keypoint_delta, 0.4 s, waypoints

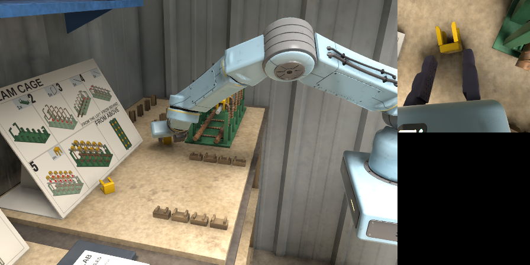R -76 419 958, -20 71 68, 96 0 29, 37. Base. Camera 468, 0 39 92, 100 0 0

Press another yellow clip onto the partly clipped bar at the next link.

R494516516498500498498501498 B500500500
